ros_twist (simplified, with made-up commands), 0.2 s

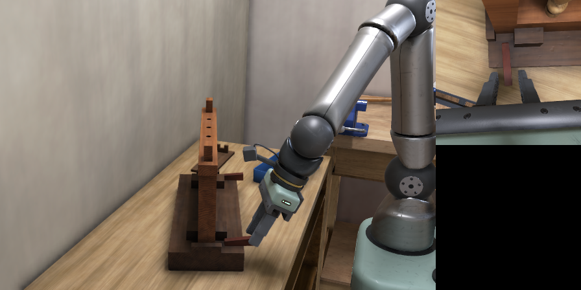R 330 325 65, 40 16 -90, 37 -93 0, 30. Base. Camera 135 1178 568, 29 -89 -34, -95 -31 2

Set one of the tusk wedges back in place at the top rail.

twist: {linear: {x: 0.008, y: 0.006, z: -0.023}, angular: {x: 0.00, y: 0.00, z: 0.00}}
gripper: {position: 0.030}
cmd_vel: {linear: {x: 0.000, y: 0.000}, angular: {z: 0.00}}
